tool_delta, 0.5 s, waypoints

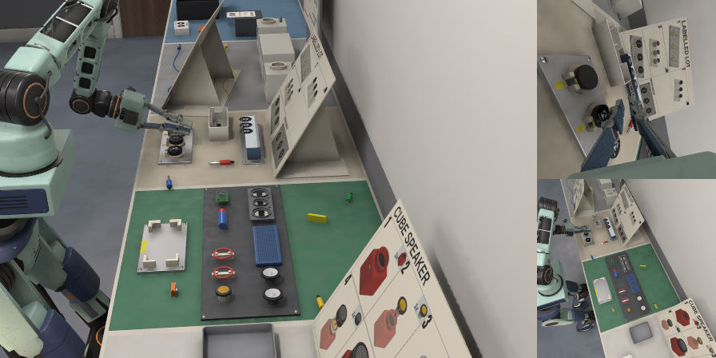R -249 837 1903, 94 34 5, 34 -94 2, 13. Base. Camera 894, -1 47 88, 100 2 0

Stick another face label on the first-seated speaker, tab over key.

R499532626500500500500 B500500500
